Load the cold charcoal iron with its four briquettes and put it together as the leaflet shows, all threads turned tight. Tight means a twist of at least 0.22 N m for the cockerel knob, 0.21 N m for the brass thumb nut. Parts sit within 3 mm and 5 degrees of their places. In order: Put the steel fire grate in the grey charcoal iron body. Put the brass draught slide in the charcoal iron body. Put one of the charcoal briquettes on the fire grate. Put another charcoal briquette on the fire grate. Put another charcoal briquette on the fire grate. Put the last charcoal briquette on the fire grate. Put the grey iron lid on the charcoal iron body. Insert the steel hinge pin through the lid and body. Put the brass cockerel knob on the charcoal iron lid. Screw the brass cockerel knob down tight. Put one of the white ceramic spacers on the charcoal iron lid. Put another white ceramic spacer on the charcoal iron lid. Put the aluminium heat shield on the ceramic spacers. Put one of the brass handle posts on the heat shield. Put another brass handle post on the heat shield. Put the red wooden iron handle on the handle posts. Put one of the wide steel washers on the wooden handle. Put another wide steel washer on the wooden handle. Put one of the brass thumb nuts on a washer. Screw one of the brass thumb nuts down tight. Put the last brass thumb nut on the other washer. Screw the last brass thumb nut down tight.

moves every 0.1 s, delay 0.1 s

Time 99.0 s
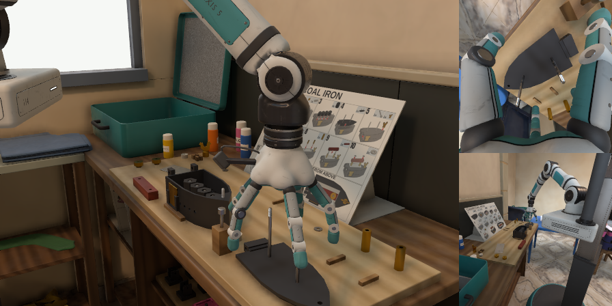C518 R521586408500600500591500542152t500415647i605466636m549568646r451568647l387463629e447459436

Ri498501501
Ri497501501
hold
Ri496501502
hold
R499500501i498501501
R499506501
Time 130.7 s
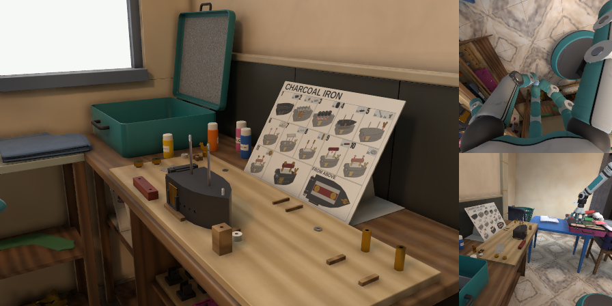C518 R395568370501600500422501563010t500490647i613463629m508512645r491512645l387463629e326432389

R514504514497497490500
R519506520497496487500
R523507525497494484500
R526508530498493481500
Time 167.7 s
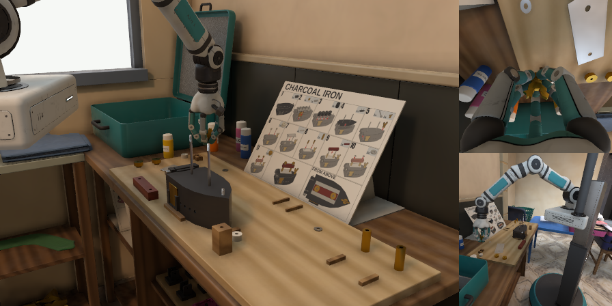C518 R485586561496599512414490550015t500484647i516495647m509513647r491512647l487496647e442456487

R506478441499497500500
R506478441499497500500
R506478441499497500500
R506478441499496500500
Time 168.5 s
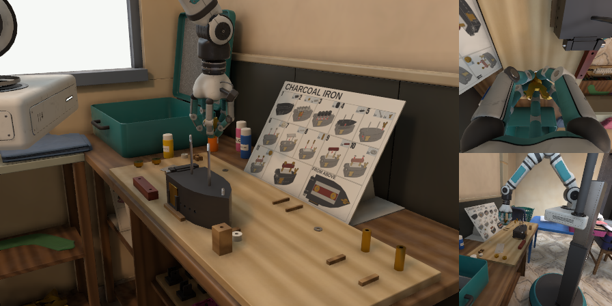C518 R491567510495599512410491542015t500484647i516495647m510513647r491512647l487496647e437430457

R506478441499497501500
R506478441499496500500
R507478441
R507479440499497500500
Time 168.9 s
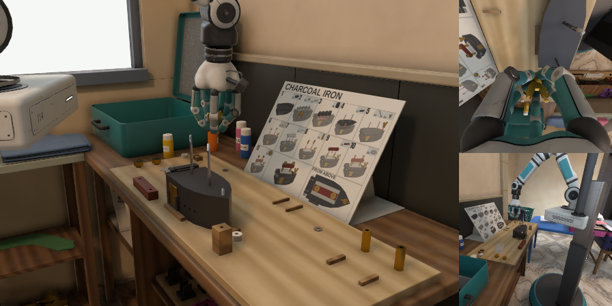C518 R493558484494599512408490537015t500484647i516495647m510513647r491512647l487496647e432423443

R507489440499497500500
R507504441499498500500
R506522452499498500500
R504539470
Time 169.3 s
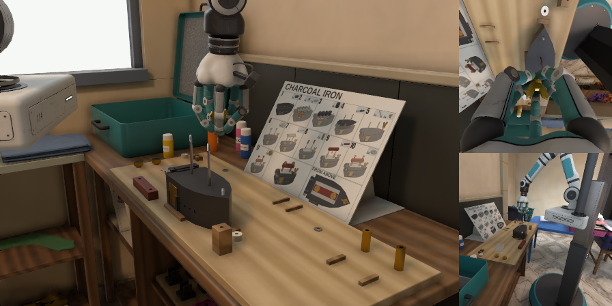C518 R496556458494599512406491534015t500484647i516495647m510513647r491512647l487496647e432422434

R502542485499499500500
R500531495
R499517499
Rr507490494l512506493
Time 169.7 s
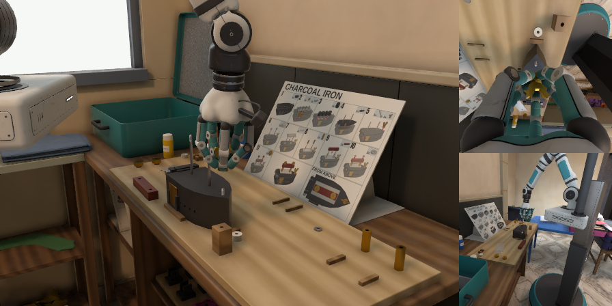C518 R497572453493599511406490533015t500484647i516495647m510513647r491512647l487496647e443427435

hold
hold
hold
hold
hold
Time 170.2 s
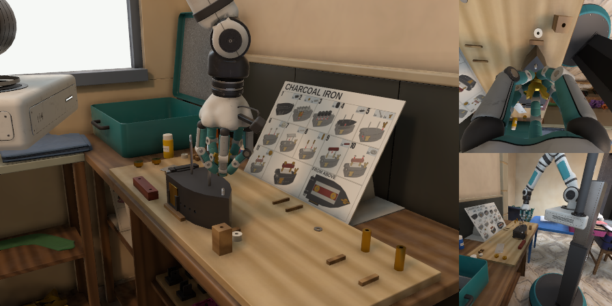C518 R497573453494599511406491533015t500484647i516495647m510513647r491512647l487496647e443427435

R499500499
hold
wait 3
Ri487504492m494489493r506490494
hold
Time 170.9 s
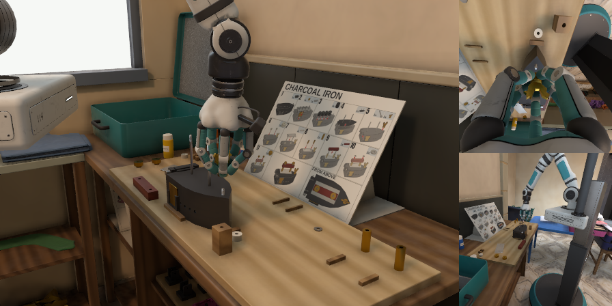C518 R497573453494599511406491533015t500484647i516495647m510513647r491512647l487496647e443427435

hold
R500505499
R500510500500500499500
R499513500
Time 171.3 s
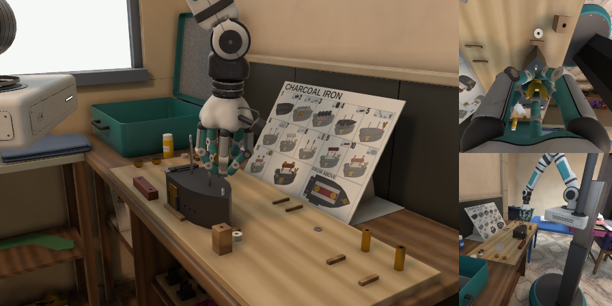C518 R497575453494599510406491533015t500484647i516495646m510513646r491512647l487496647e445429436

R498512500499500498500
R499510499
R499508499
R499507499
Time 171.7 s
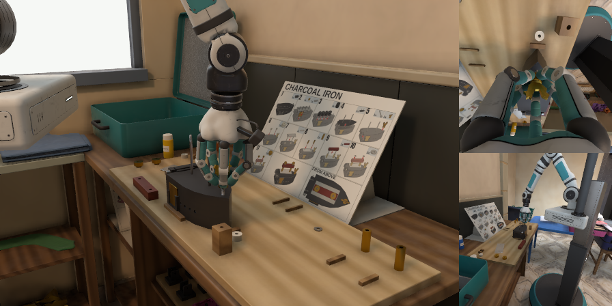C518 R497580453496599509406493533016t500484646i516495646m510513646r491512647l487496647e447430437

R499506499
R499503499
hold
R500499499
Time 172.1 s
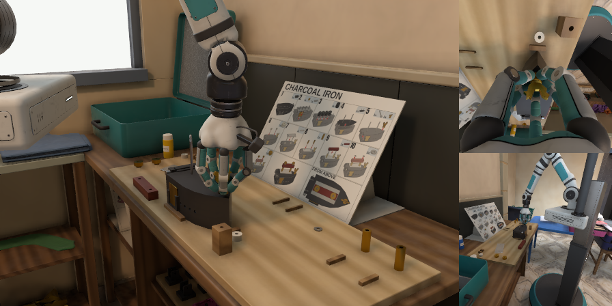C518 R497583453496599509406493533016t500485646i516495646m510513646r491512647l487496647e449432437

hold
R500499499500502500500i488504493l511504493
R499499498500516503500t500507496i489504494m494490494r505491495l510504494
R499499497500532505500i490504495l509503495
